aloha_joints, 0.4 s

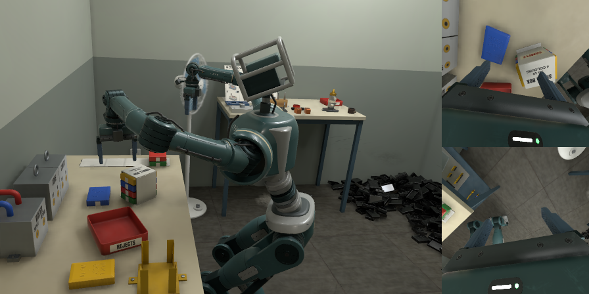R joints 137 59 -128 81 -69 97 15, 468 -426 170, 1 0 -100, 1 -100 0, 104. L joints 122 46 -109 90 -68 95 -12, 481 256 150, -2 0 -100, -80 -60 2, 100. Torso joints 258. Base. Camera -155 1291 641, 24 -91 -34, -96 -28 6
[2.126, 0.805, -1.906, 1.575, -1.182, 1.659, -0.204, 0.91, 2.389, 1.034, -2.229, 1.410, -1.201, 1.701, 0.259, 0.95, 0.258, 0.000, 0.000, 0.000]

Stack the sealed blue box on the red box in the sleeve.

[1.977, 0.737, -1.930, 1.303, -1.259, 1.582, -0.562, 0.91, 2.389, 1.034, -2.229, 1.409, -1.200, 1.702, 0.259, 0.95, 0.257, 0.000, 0.000, 0.000]
